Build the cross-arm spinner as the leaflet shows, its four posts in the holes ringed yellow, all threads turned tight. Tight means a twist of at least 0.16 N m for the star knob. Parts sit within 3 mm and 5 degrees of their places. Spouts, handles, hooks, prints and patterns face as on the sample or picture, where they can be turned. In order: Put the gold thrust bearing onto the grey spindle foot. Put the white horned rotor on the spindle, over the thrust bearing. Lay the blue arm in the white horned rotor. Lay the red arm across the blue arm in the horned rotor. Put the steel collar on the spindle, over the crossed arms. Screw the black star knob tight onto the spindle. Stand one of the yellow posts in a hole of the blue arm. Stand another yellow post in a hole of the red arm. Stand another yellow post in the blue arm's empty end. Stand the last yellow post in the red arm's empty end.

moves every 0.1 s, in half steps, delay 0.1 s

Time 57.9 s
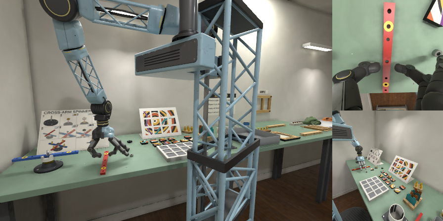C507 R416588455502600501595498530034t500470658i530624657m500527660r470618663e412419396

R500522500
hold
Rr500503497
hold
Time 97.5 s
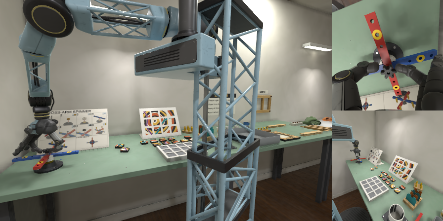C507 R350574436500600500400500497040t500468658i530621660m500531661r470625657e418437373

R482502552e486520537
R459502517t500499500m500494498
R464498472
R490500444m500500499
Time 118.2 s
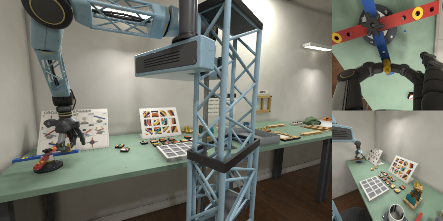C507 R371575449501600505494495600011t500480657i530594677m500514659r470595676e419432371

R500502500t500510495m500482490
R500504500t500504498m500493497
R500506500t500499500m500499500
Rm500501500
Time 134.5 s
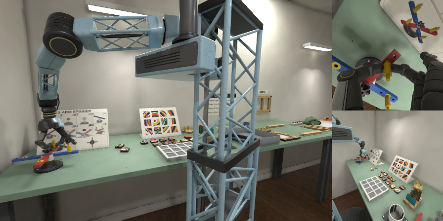C507 R339577463502600503545496589011t500481656i530594676m500515658r470602674e412449394

hold
R501510498
R501512498
hold
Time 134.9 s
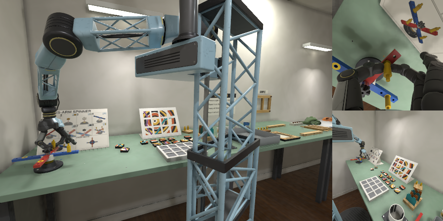C507 R339578462502600503545496589010t500481655i530594676m500515658r470602674e412449394

Rt500512495
hold
hold
R500504500
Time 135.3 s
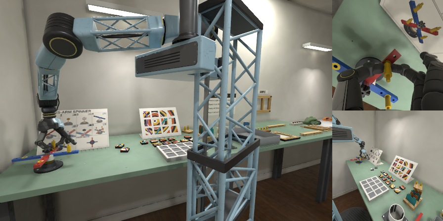C507 R339578462502600503545496589010t500481655i530594676m500515659r470602674e412449394

R500496500
R500494500
R500492500
R500490500m500477486
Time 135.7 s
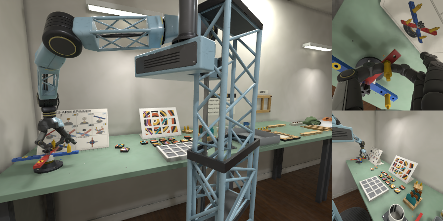C507 R339577462502600503545496589011t500481656i530594676m500515659r470602674e412448394

R500488500
hold
hold
hold
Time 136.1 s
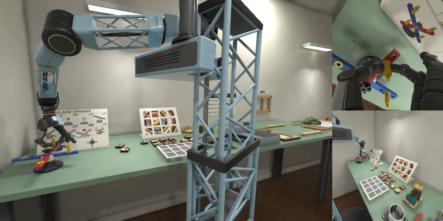C507 R339575462502600503545496589011t500481656i530594676m500515659r470602674e412447393

hold
R500502500t500507497m500487493r500503498
R500506500t500500499m500499500r500501500
R502506501t500499500m500500501e502510497
R502504501m500500499
Rt500499500m500500499
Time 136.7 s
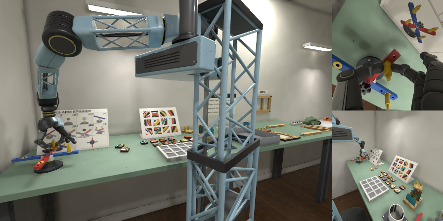C507 R339576463502600503545496589014t500479656i530594676m500516660r470601674e412448393

Ri500502499m500501499
Rt500495501i500507497m500506500r500505497
Rt500490502i500515492m500511500r500513491
Rt500490501i500521488r500515489
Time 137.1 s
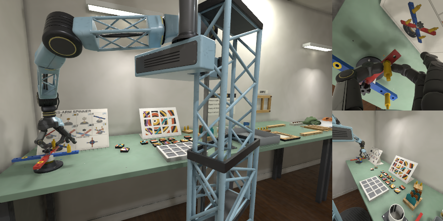C507 R339576463502600503545496589017t500478656i530596675m500518660r470603673e412448393

Rt500495500i500519488m500505500r500510493
Rt500499500i500515489r500511491
Rt500501500i500509493r500508493
Ri500506495r500506495
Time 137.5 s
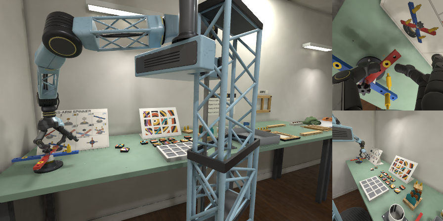C507 R339576463502600503545496589034t500470657i530618662m500527660r470618663e412448393

hold
hold
Ri500501499r500504497
hold
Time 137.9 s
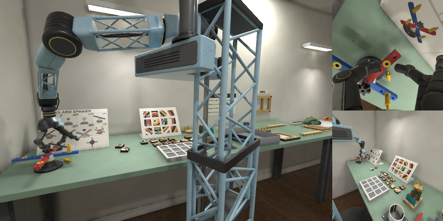C507 R339576463502600503545496589033t500471657i530624657m500527660r470622659e412448393

hold
R502502497496500502500t500498500m500502500
R504506495494500505500t500494500m500506500
R502512497495500504500t500493500m500507500
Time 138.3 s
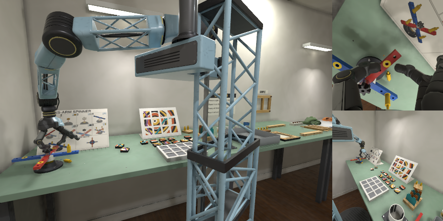C507 R340577462502600502545497589033t500471657i530624657m500527660r470625657e412448393

R501516498
R500518500
R502518501500502500500
R509516505500510500500
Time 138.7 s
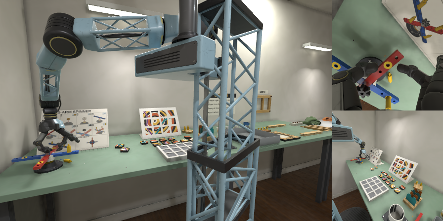C507 R340580462500600500545500589046t500464657i530624657m500534660r470625657e412449395

R519512507500522500500
R530506510500536500500e504502485
R538502509500544500500
R547500508500552500500t500499501
